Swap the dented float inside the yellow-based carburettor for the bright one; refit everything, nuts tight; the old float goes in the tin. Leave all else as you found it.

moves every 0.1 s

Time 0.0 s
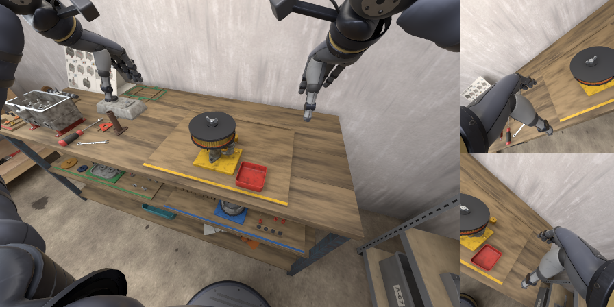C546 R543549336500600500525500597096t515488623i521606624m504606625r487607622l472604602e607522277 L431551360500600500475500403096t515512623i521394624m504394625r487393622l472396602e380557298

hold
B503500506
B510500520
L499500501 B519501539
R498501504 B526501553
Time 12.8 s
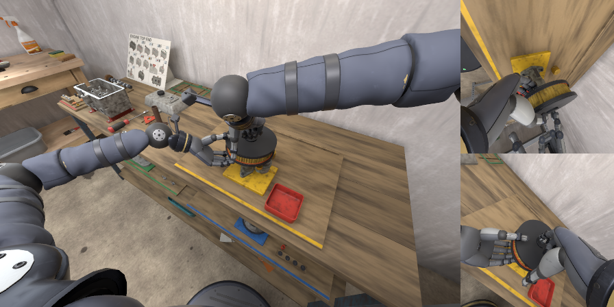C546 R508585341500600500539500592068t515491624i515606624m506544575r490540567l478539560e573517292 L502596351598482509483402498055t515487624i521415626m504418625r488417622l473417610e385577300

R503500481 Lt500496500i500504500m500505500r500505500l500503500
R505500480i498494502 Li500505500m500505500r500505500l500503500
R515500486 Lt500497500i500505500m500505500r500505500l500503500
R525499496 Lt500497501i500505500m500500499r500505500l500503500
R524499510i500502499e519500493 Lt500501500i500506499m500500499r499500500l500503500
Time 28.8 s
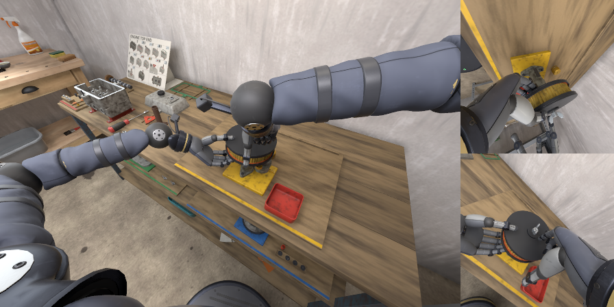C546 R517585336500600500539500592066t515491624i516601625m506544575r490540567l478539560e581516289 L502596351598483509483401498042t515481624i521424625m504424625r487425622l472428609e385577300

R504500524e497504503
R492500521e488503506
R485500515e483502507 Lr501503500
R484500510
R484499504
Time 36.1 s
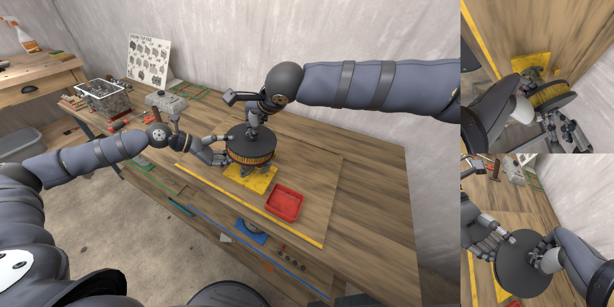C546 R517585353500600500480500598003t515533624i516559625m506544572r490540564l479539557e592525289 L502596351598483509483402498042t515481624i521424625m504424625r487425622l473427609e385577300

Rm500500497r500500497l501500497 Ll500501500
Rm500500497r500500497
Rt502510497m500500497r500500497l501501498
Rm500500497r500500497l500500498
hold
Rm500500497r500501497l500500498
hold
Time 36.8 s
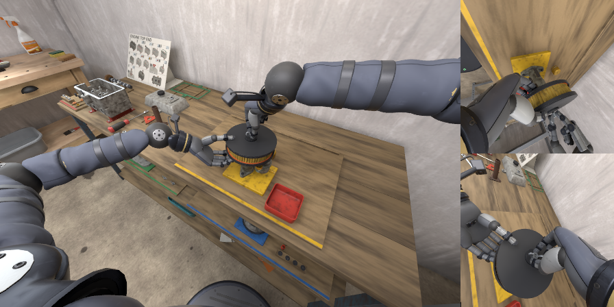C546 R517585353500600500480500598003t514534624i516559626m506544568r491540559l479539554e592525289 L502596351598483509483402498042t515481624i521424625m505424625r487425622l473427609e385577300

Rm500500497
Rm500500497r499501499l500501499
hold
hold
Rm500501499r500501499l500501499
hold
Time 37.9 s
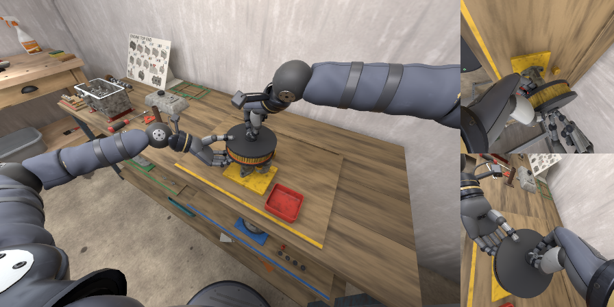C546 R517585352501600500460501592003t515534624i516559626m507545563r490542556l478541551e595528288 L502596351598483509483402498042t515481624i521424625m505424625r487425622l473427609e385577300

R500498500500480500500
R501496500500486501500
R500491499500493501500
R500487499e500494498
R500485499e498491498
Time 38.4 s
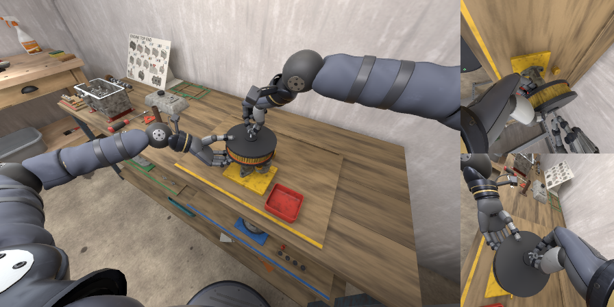C546 R517581352500600500444500583003t515533624i516558626m507545563r490542556l478541551e598531288 L502596351598483509483401498042t515481624i521424625m505424625r487425622l473427609e385577300

R500487499500500500500e498492498
R500492500e499496499
hold
hold
hold
Lm500508498
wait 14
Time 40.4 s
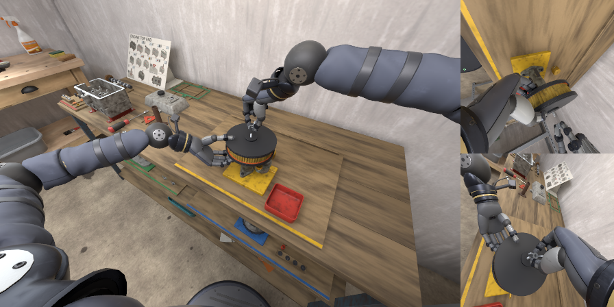C546 R517578353500600500444500583004t515533624i516558626m507545563r490542556l478541551e597529287 L502596351598483509483401498042t515481624i521424625m504424625r487425622l473427609e385577300

Rt503511497i502489496r500501499
hold
hold
hold
hold
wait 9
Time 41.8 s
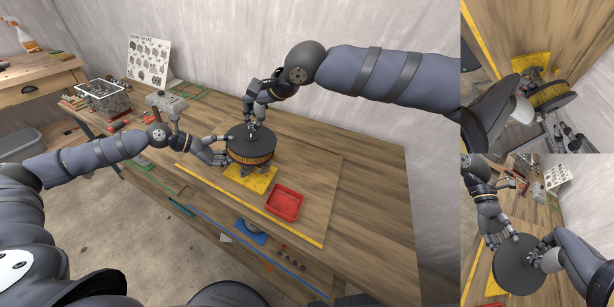C546 R517578353500600500444500583004t516533624i516558625m507545563r490543556l478542551e597529287 L502596351598483509483401498042t515481624i521424625m504424625r487425622l473427609e385577300

R510499492500501500500
R522499485500502500500
R534499477500504500500
R541499472500505500500
R544499470500505500500e537499464
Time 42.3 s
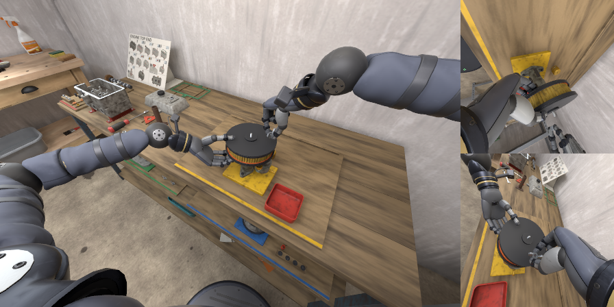C546 R532578342500600500449500586004t516533624i516558625m507545563r490543556l478542551e609529278 L502596351598483509483401498042t515481624i521424625m504424625r487425622l473427609e385577300

R544499470500505500500e535500461
R543499470500505500500e533504460 L500494500
R543500470499505499500e531508459 L500488500
R544500469499505499500e528510457 L501485500
R544500469500505500500e526512453 L501484499
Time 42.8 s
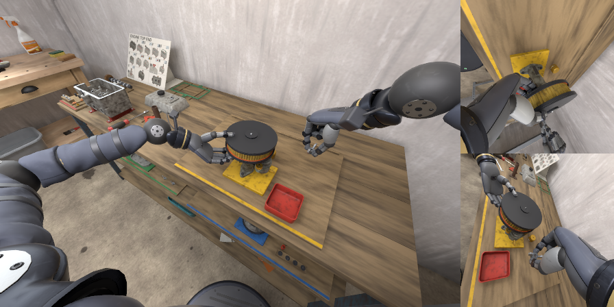C546 R553578327500600500457500590004t516533624i516558625m507545563r490543556l478542551e627532256 L502593351598483509483401498042t515481624i521424625m504424625r487425622l473428609e385575300

R544501469500505500500e523514451 L501483499
R542506471499505500500 L501480500
R535519476499506500500 L500474500
R526534482499507499500 L496466501
R514545490500506499500 L485465506
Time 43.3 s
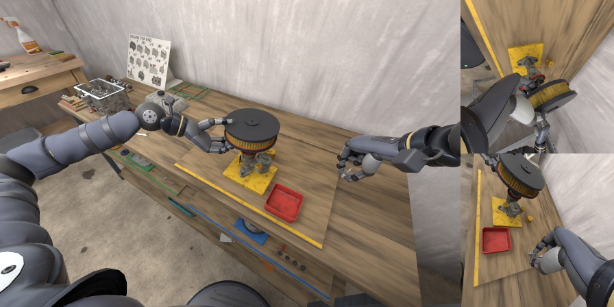C546 R573588313500600500468500595004t516533624i516558625m507545563r490543556l478542551e636542233 L501579351598483509484401498042t515481624i521424625m504424625r487425622l473428609e384571301

R505551496500505500500 L472469512
R500553499500505500500 L461481517
R499553500500505500500e500512507 L454493520
R499552500500505500500 L452499521
R500549500500505500500 L452499521
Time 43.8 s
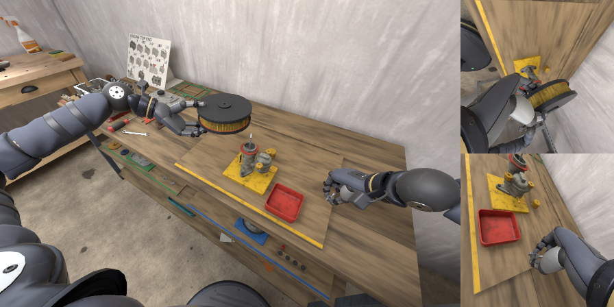C546 R574616313500600499477501597004t516533624i516558625m507545563r490543556l478542551e637550234 L479572361598483509483401498042t515481624i521424625m504424625r487425622l473428609e379567294

R500540499 L452499521r501504499
R501530499 L452499521
R500522500501501499500 L452498520e496493495
R500516500 L453498520r500503499e499496499
R500509499 L458498518e501499502
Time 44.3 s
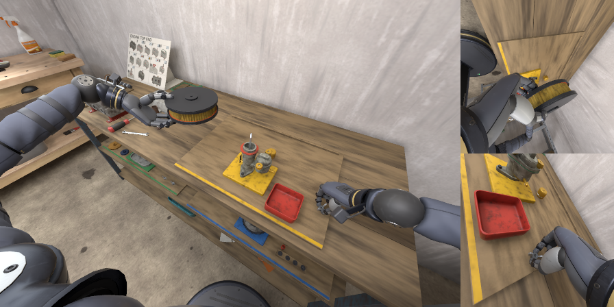C546 R574629313501600500479500598004t516533624i516558625m507545563r490543556l478542551e636556238 L456572372598483509483401498042t515481624i521424625m504424625r488425621l473428609e376565291

L465500515
L475499511r500503500l501501500
L483499508
L492499504
Ll500500501
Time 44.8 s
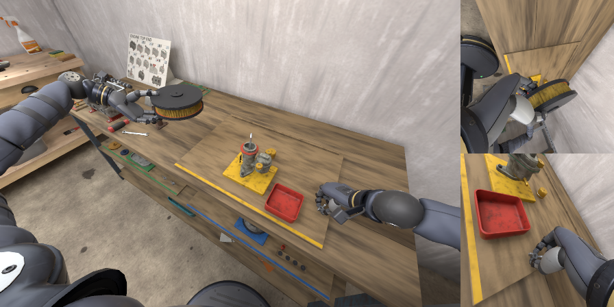C546 R574630313501600500479500598004t516533624i516558625m507545563r490543556l478542551e637556238 L443572377598483509483401498042t515481624i521424625m504424625r487425622l473428609e377565293

Ll499500500
hold
Ll500499500
Rt501511497i501490497 Lt499479495r501504499l501501500
Ll500501500
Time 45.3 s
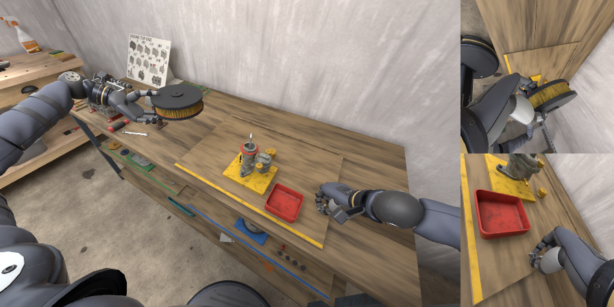C546 R574630313501600500479500598004t515533624i516558625m507545563r490543556l478542551e637556238 L443572377598483509483401498042t515481624i521424625m504424625r488425621l473427609e377565293

hold
Rt501509497i501493497 Lr500503500
Rt500503499i500498499 Ll500501500
Rt500499500i500501500
Rt500498500i500502500 Lr500504499
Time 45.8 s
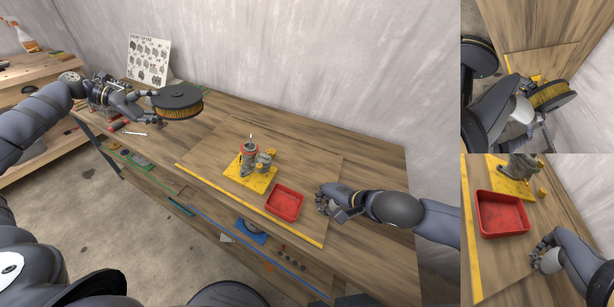C546 R574630313501600500479500598006t515531624i516559625m507545563r490543556l478542551e637556238 L443572377598483509483401498042t515481624i521424625m504424625r488425622l473428609e377565293

Rt501497500i500504500
Rt500496500i499505500
Rt500487500i499515500m500499505r500498504l500499504
Rt500476500i499526500m500499504r500499503l500499503
Rt500466498i500535498m500499507r500498507l501498505 Ll501501500
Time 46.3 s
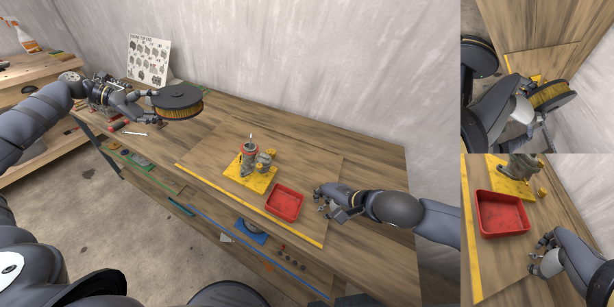C546 R574630313501600500479500598033t515514624i515579625m507544567r490541559l478540554e637556238 L443572377598483509483401498042t515481624i521424625m504424625r487425621l473428609e377565293

Rt501461495i501540495m500500506r500499504l500500503
Rt500478498i502531494m500500506l500500503
R500499500t500495500i500508499r500500502l500500503 Ll500500499
Ri499494503m500500502l500500502 Ll500500499
Rt500505502i499490504r500500502 Ll500501500
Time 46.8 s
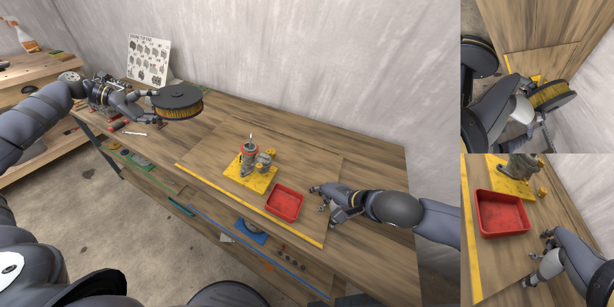C546 R574630313501600500479500598073t515489623i515609622m507544573r490540564l478540558e636556238 L443572377598483509483401498042t515481624i521424625m504424625r487425621l473428609e377565293

Rt500502501r500500502l501500501
hold
hold
Rl500499501
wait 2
R500497499
R500486499
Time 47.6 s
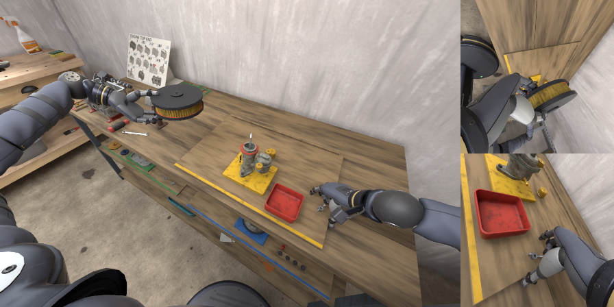C546 R574630313501600500479500598068t515491624i515603624m507544574r490540566l479539560e636556238 L443572377598483509483401498042t515481624i521424625m504424625r487425621l473428609e377565293

R500473500
R500459500e501483492 Lt498479495
R499450500e501481492
R494447503500501500500e499480500
R488450508499504500500e495478515
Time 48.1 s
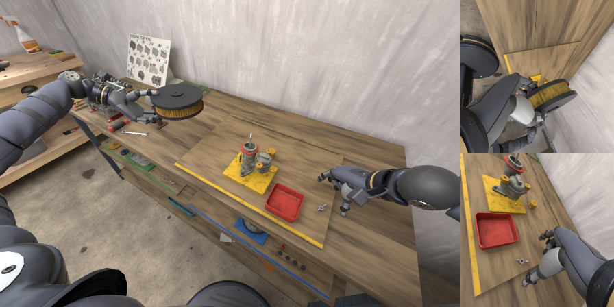C546 R573608314500600500480500598068t515491624i515603624m507544574r490540566l479539560e637548235 L443572377598483509483401498042t515481624i521424625m504424625r487425621l473428609e377565293

R475463517499512500500e488477540
R463476526500519500500e476475562
R456485532500522500500
R455489532500523500500
R455490531501522500500
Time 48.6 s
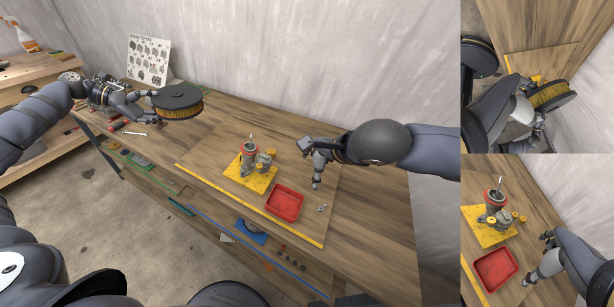C546 R557596325500600499508501600068t515491624i515603624m507544574r490540566l479539560e623536264 L443573377598483510483401498042t515481624i521424625m504424625r487425621l473428609e377565292

R455490530501522500500e445484558
R456492529501522500500e441486551
R459496527500522500500e443492542
R472507518500518500500 Lt499478495
R488516508501513500500
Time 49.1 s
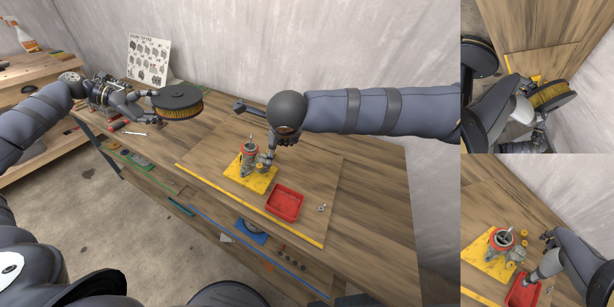C546 R535592341500600499546501589068t515491624i515603624m507544574r490540566l479539560e596532289 L443573377598483510483401498042t515481624i521424625m504424625r487425621l473428609e378565292

R498513502501507500500
hold
hold
R500500499500500500500
hold
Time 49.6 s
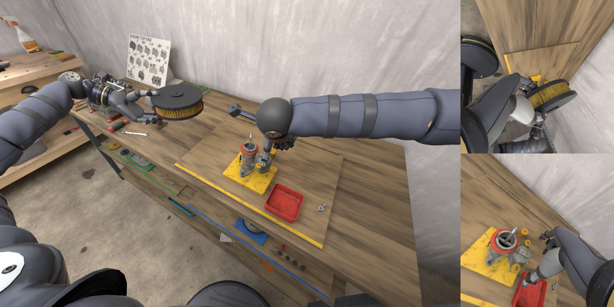C546 R533597342501600500554500584068t515491624i515603624m507544574r490540566l479539560e593533291 L443572377598483509483401498042t515481624i521424625m504424625r487425621l473428609e377565293

hold
hold
Lr500503500
R500499499
hold
Lr501504499
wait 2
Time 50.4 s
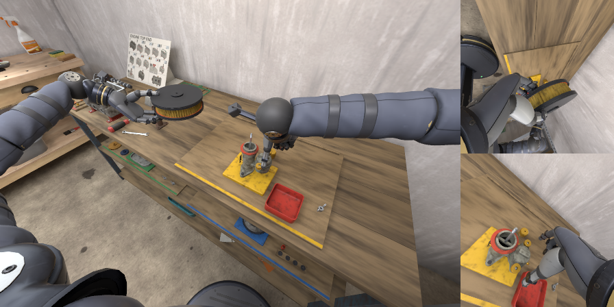C546 R533597342501600500554500584068t515491624i515603624m507544574r490540566l479539560e593533291 L443572377598483509483401498042t515481624i521424625m504424625r488425621l473428609e377565293

hold
hold
hold
hold
hold
hold
hold
hold
hold
hold
hold
hold
hold
hold
Lt500478495
hold
hold
hold
Lr500503500
hold
hold
Lr500504499
hold
hold
hold
hold
Lt499478495
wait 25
R500509501
R500518502
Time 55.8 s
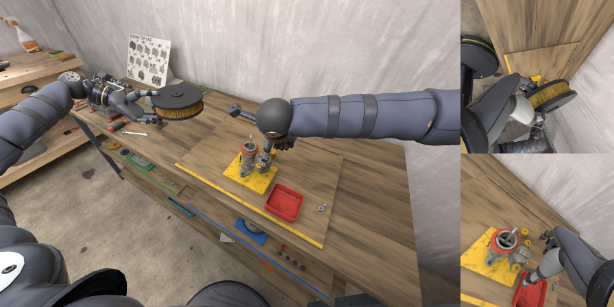C546 R533598342501600500555500584068t515491624i515603624m507544574r490540566l479539560e593534292 L443572377598483509483401498042t515481624i521424625m504424625r487425622l473428609e377565293

R500521502
R499518501
R493511499
R486503499e488500506
R485499500e486498506
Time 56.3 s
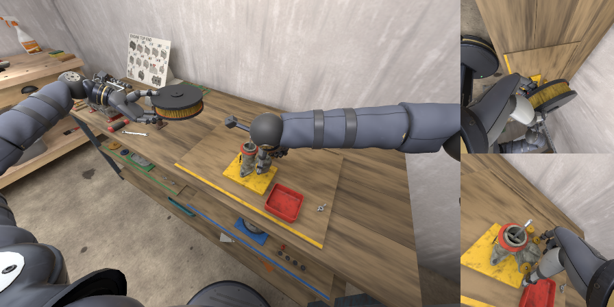C546 R530606343500600500555500584068t515491624i515604624m507544574r490540566l479539560e590539294 L443572377598483509483401498042t515481624i521424625m504424625r487425622l473428609e377565293

R487499501e488499505
R488500499e490500504
R487500496i502495502
R488500493i502492503
R490500493i501490504
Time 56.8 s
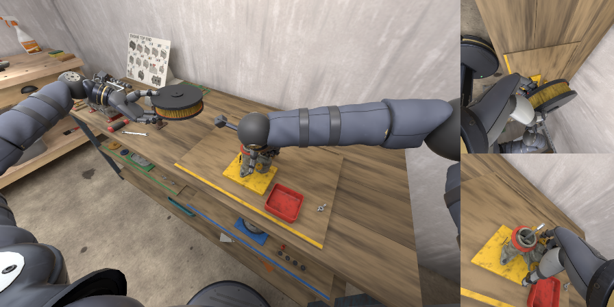C546 R524605343501600500555500584071t515491624i516609623m507544574r490540566l479539560e584538296 L443573377598483509483401498042t515481624i521424625m504424625r487425622l473428609e377565292

R492500501i500490504
R495500510i499494502
R504500513i499501500
R513500511i499504499
R519500506
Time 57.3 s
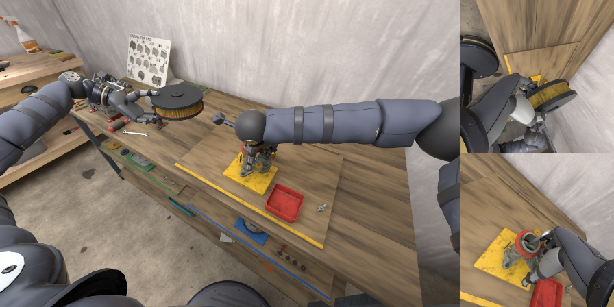C546 R523606346501600500554500584066t515491624i516599626m507544574r490540566l479539560e584539297 L443573377598483509483401498042t515481624i521424625m504424625r487425622l473428609e377565292

R519500501i500503499
R516499498
R513499498
R514500500t494503501e510497495
R515500502t491505501e509496495
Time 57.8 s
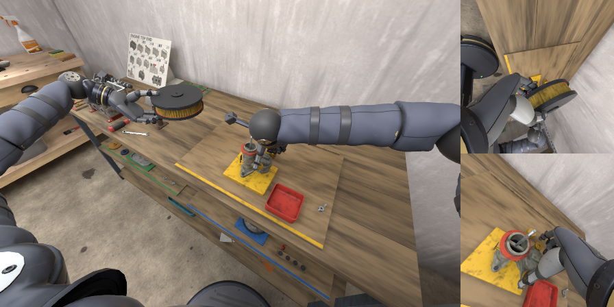C546 R531606347500600500555500584075t523484622i515603625m507544574r490540566l479539560e591539294 L443573377598483509483401498042t515481624i521424625m504424625r487425622l473428609e378565293

R515499504t489509502
R515500505t489515505 L503498500
R513501499t492519506 L503499501
R509501491t499517505 L501500501
R504500490t503502501
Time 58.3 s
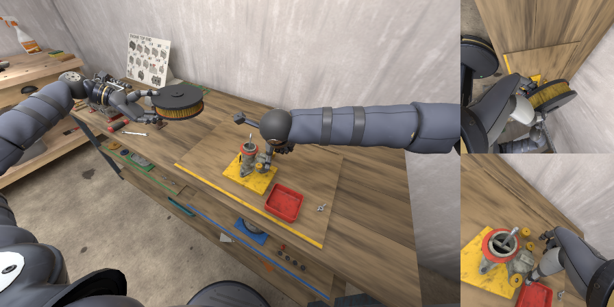C546 R536606346500600499554500584062t510496625i515603625m507544574r490540566l479539560e594538292 L443573377598483509483401498042t515481624i521424625m504424625r487425622l473428609e377565292

Rt505495499
Rt504493499
hold
hold
hold
